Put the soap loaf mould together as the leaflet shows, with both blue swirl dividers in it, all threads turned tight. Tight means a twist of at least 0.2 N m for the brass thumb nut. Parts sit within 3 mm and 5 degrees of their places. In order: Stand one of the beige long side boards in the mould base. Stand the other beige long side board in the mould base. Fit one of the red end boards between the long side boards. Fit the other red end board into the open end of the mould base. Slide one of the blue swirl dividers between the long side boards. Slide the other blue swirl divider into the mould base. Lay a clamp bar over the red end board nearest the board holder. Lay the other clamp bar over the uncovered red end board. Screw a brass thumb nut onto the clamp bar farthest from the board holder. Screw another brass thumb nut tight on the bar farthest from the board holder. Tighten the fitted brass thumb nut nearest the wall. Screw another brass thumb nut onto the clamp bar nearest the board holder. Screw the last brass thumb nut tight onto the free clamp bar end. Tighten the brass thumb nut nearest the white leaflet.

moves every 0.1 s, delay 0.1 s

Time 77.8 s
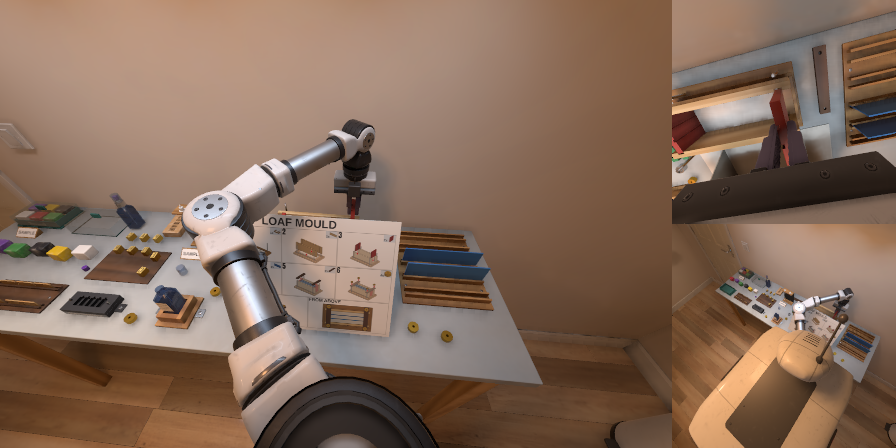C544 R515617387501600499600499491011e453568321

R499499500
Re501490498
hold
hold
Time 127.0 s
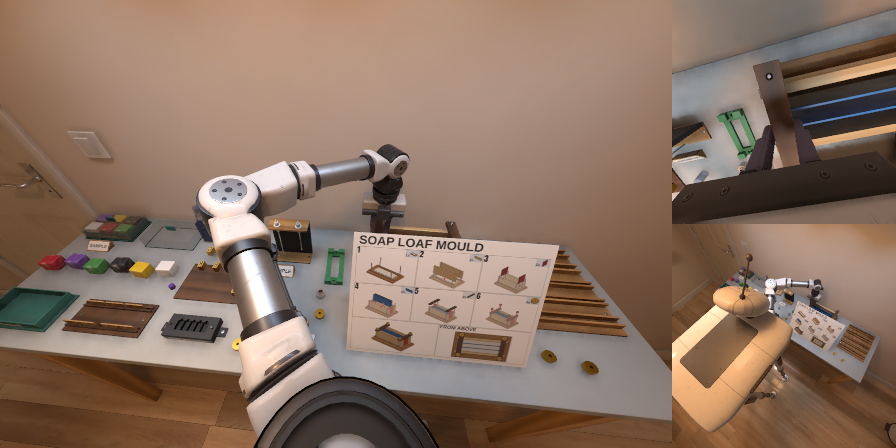C544 R534627375501600501599500489027e459563323

R500509500
R500510500
R500510500
R500506500
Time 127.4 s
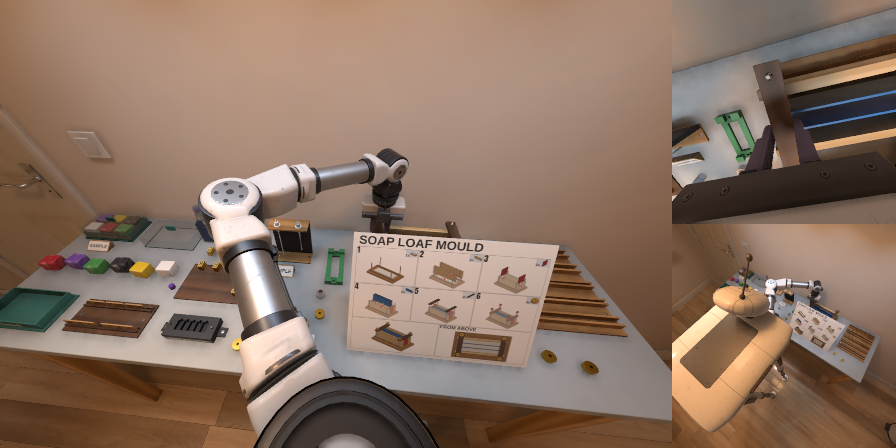C544 R534630376501600501599500489027e459564324

hold
hold
R500502500500500500513
hold
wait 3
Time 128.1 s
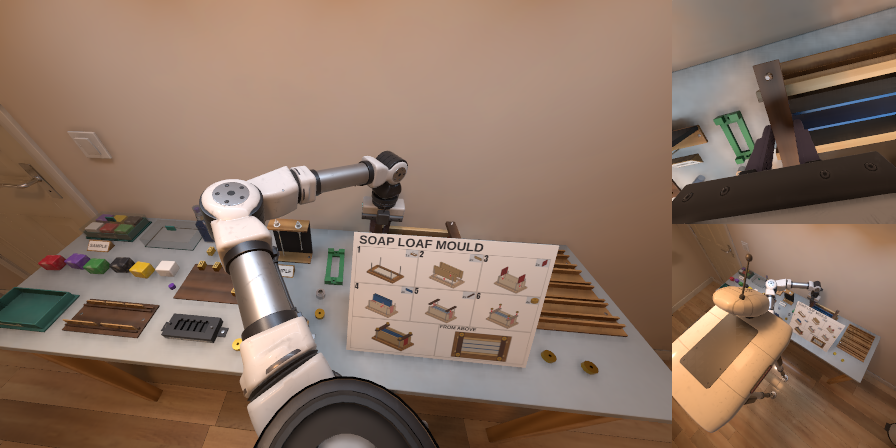C544 R534631376501600501599500489027e459565324

hold
hold
hold
R500488500500498500500
R499476499500495500500
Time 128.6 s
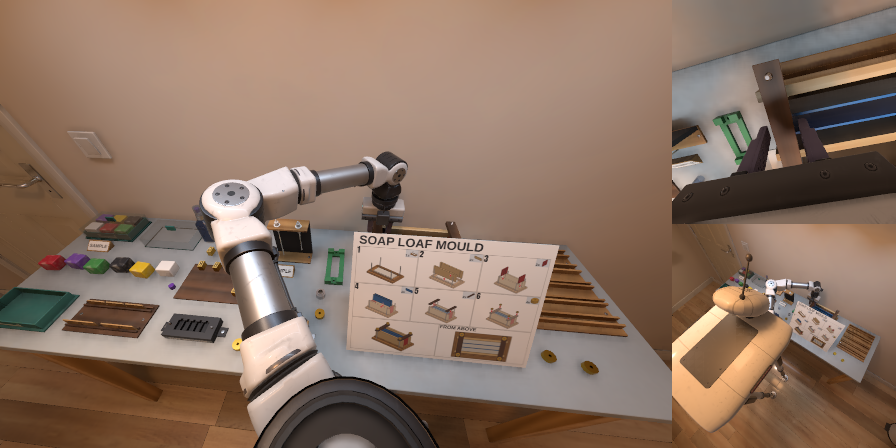C544 R534632376501600501599500489040e459565324

R493469495500486500500
R486472489500477500500
R476479480500469500500e477477478
R468487473500464500500
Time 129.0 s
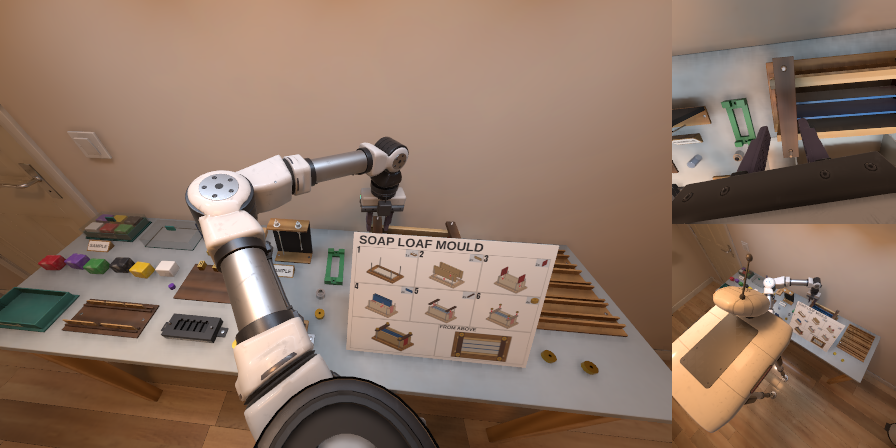C544 R531621373500600501600499508040e457559321

R463492470500459500500
R462494469499457499500e465493466
R463496469499456499500e465501466
R464498470499456500500e469499465
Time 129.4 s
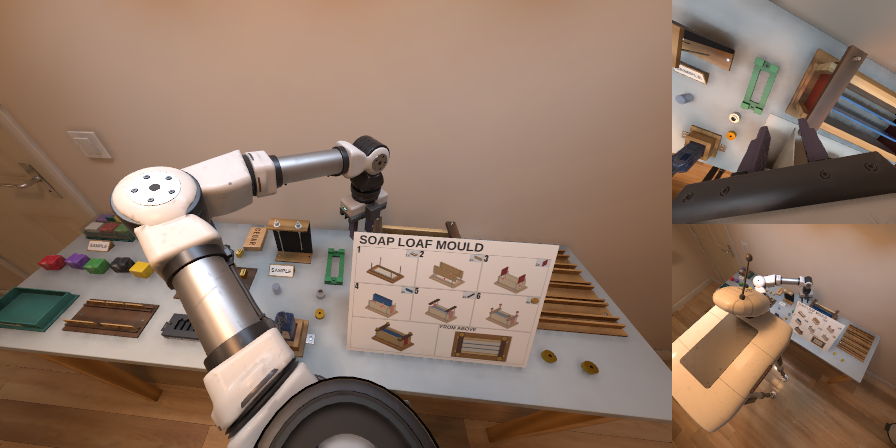C544 R517616361500600501579499561040e444551307

R465499470499456501500e470503465
R466499470500456500500e472504463
R465500471500456500500e475498459
R465501471499456500500
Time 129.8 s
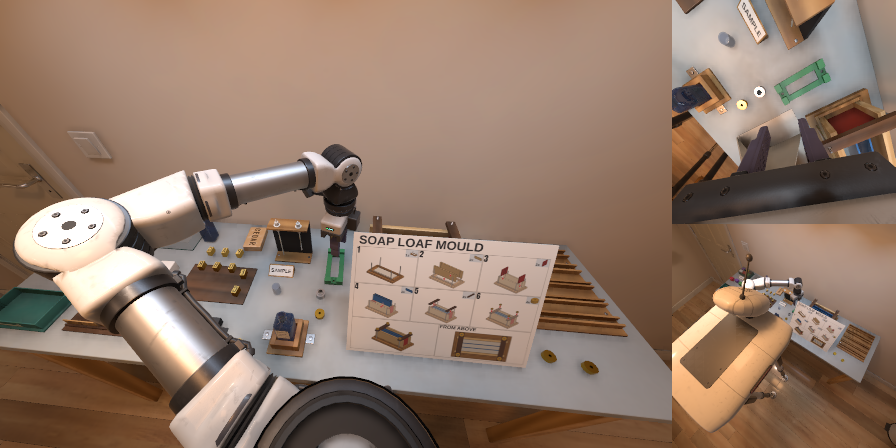C544 R502616349500600501528499596040e431552292

R466502470499456500500e479502458
R468502471499458500500e480509458
R473503475500464500500e486505463
R479505480500471500500
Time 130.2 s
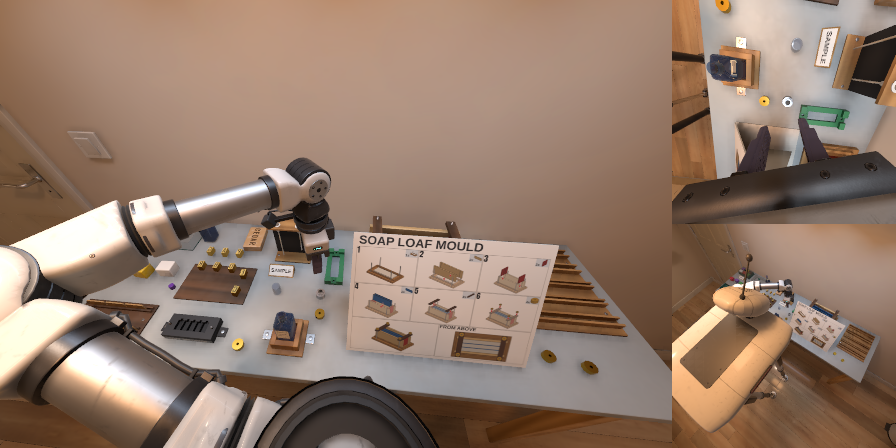C544 R488616336501600501466500594040e422553274

R490510487500478501500
R499516491499480501500
R508527493499475500500
R514537493500467500500
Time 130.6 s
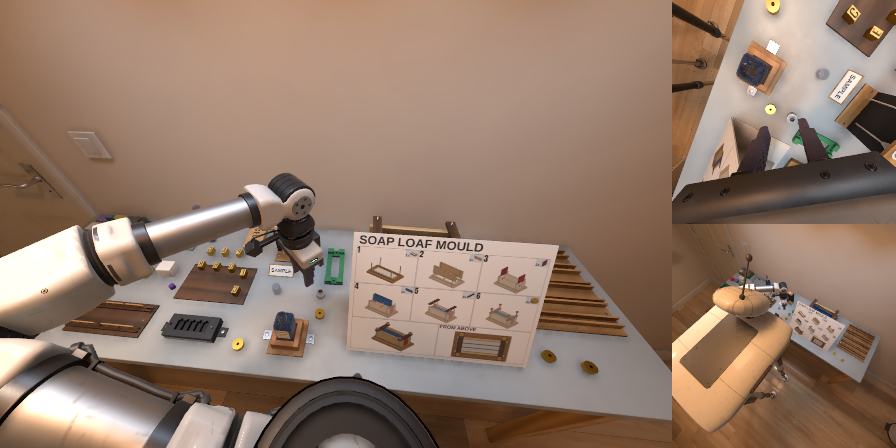C544 R483621330500600501435499576040e420552265

R518543493500462500500
R519544493500462500500
R514538495500471500500
R507529498500483501500
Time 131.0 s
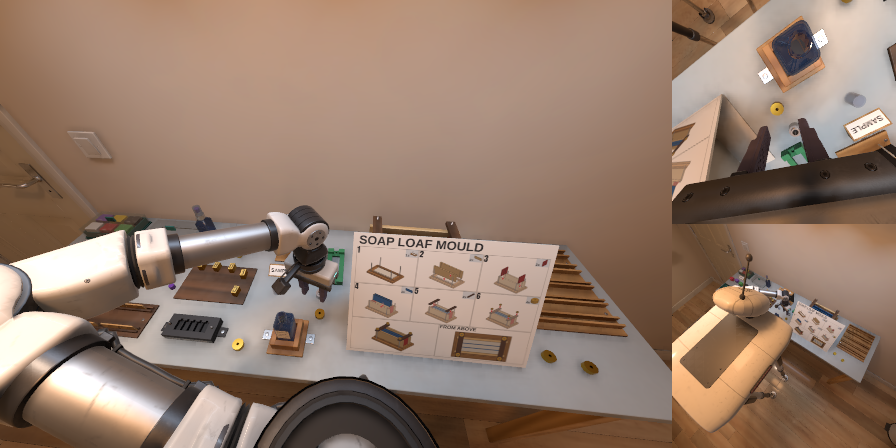C544 R489637327500600500406500534040e421554273

R502516499500492500500
R500505500
hold
hold
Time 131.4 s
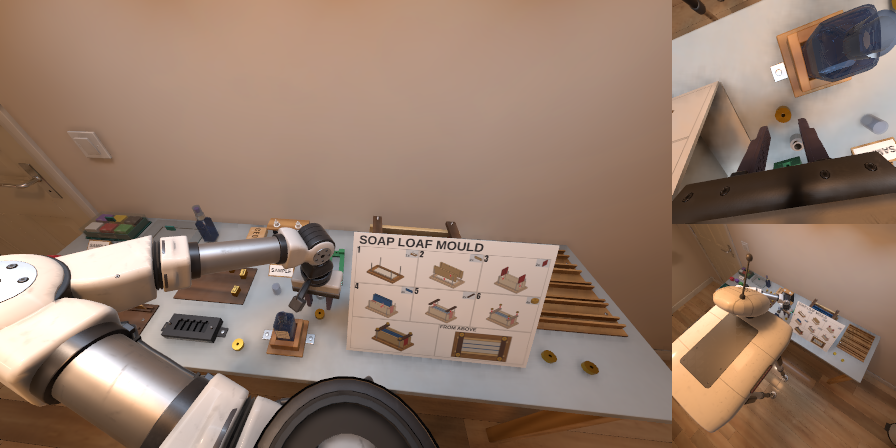C544 R491645326500600499402500518040e422557276

R500512498
R500524495501501501500
R500528496
R500524499
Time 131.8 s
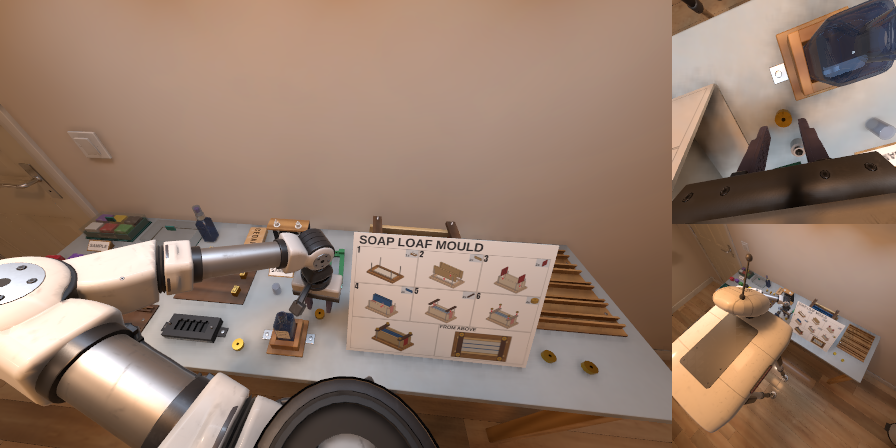C544 R491650325500600500402500519040e422559278

R500515500
hold
hold
R500499500500500500460
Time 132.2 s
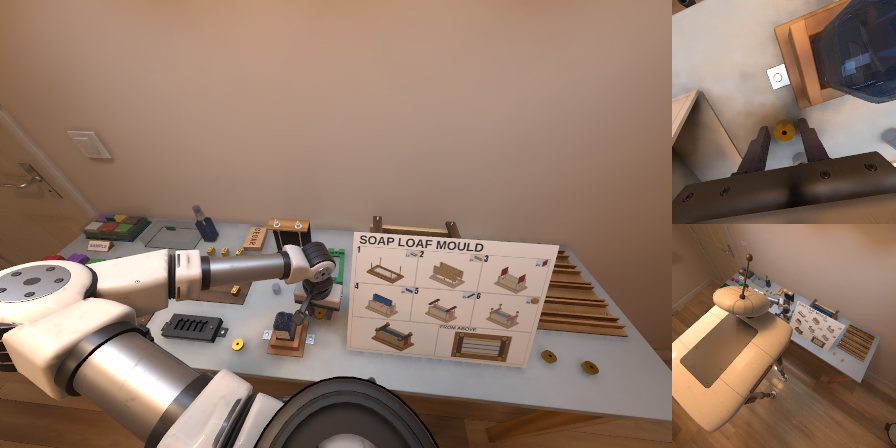C544 R491657325500600500402500519040e421563280

hold
hold
hold
hold
hold
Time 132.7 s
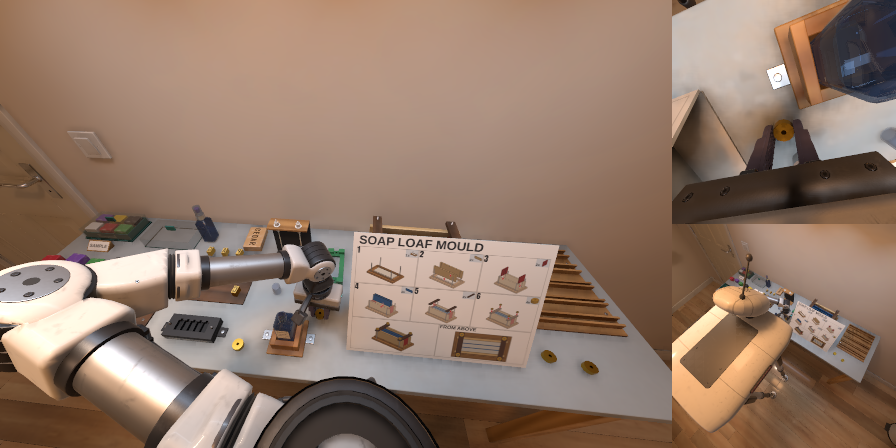C544 R491657325500600500402500519026e421563279

hold
hold
R500488500
R500476501
R501468507500503500500
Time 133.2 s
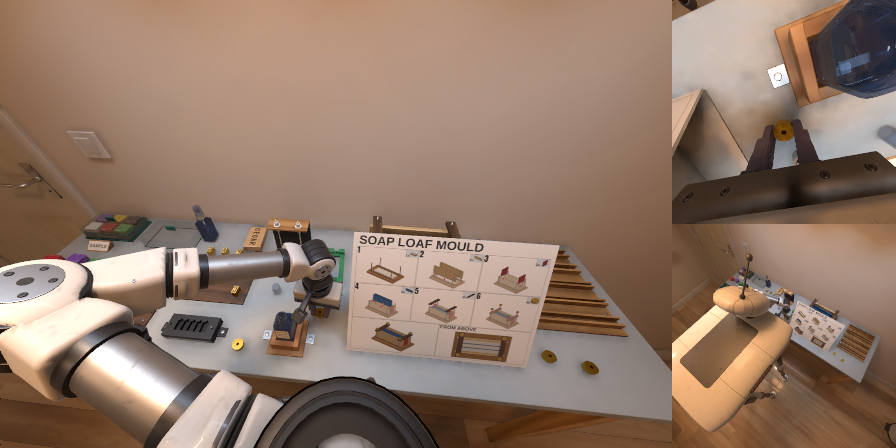C544 R491653325500600500402500519025e422562279

R503467516500507499500
R506470532500511499500
R510476545499513500500
R516479552500515500500
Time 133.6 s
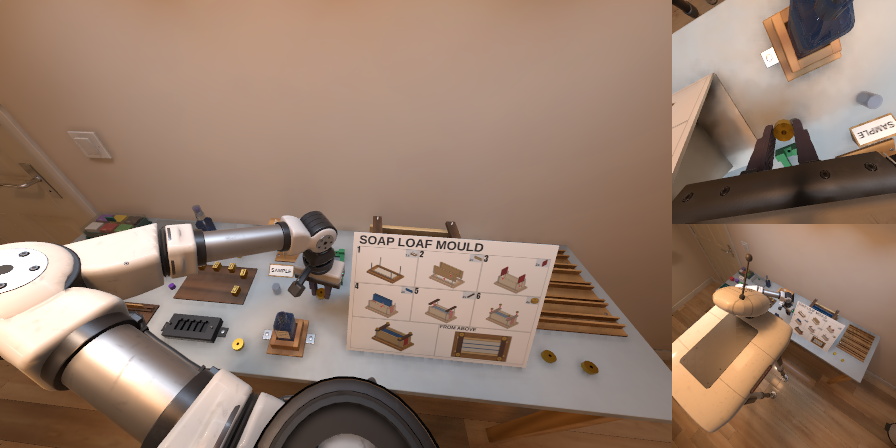C544 R493641335500600501405500530025e423555280

R521479553500516500500
R526478551501517500500
R531478548501518500500
R535478546501518500500
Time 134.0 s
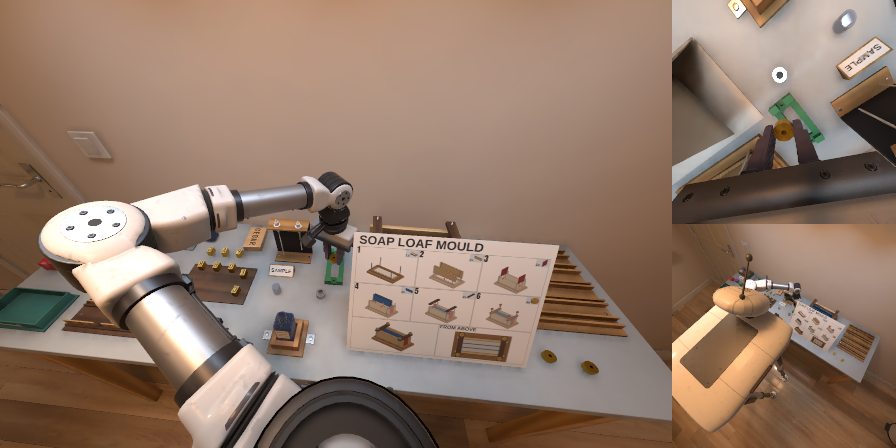C544 R502632356500600500415500552025e433555296

R538478544500518500500
R539479543500517500500
R539480542501517500500
R537481541501515500500
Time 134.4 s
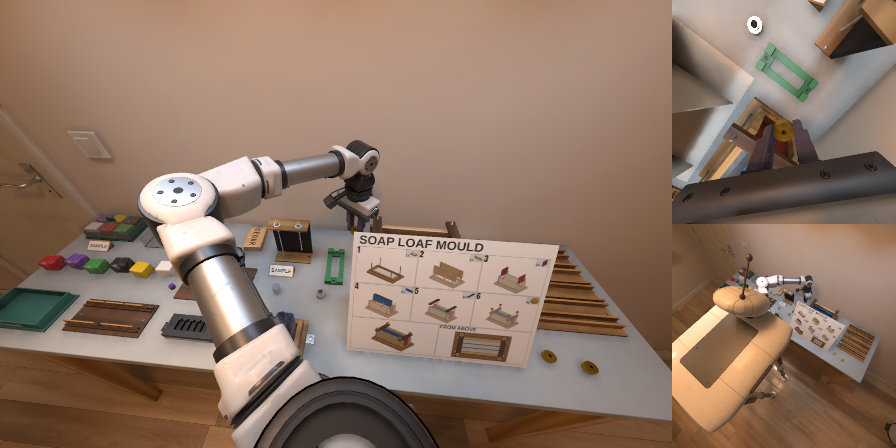C544 R518622375500600500431500572025e448556313

R534483538501514500500
R526481530501511500500
R518480520501508500500
R510489511501505500500
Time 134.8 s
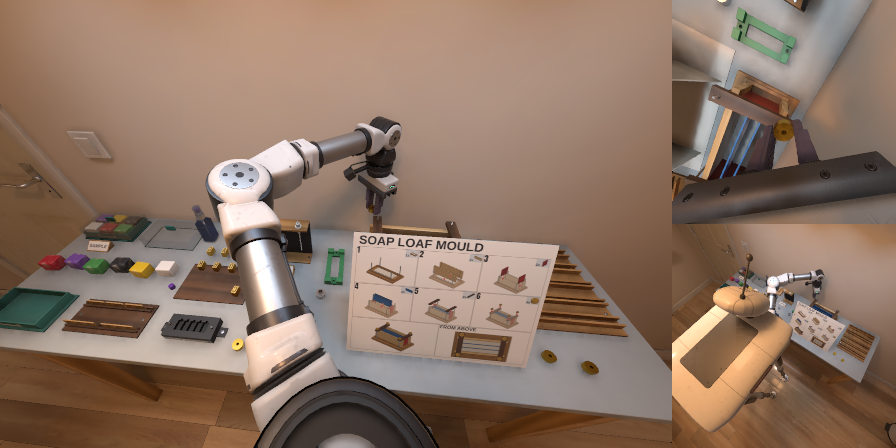C544 R531614389500600501445500584025e465556324

R506504505500503500500
R502516502
R501521501
R500514500
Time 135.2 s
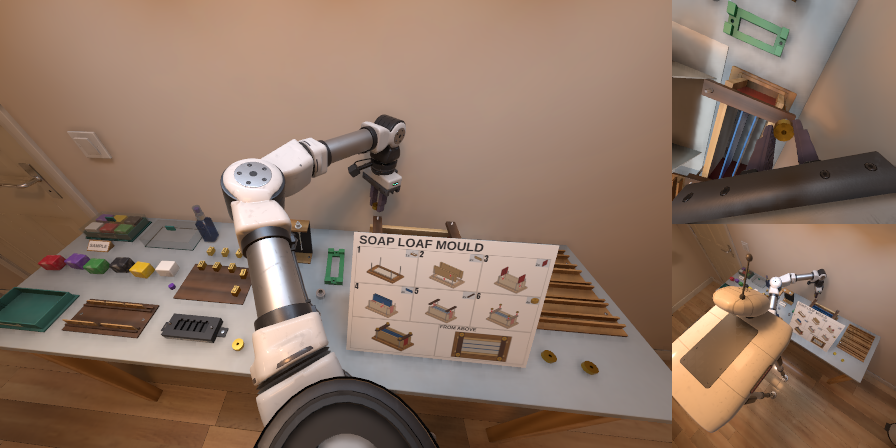C544 R533617391500600501449500586025e469557327

hold
R500500500
hold
R501502500
R505508503
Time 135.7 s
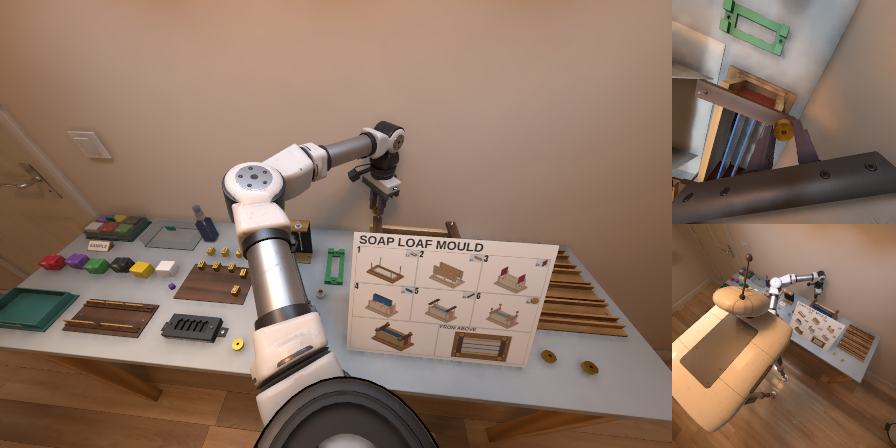C544 R533619391500600501448499586025e469559327

R508514506
R507515505499500499500
R504512502
R501512501
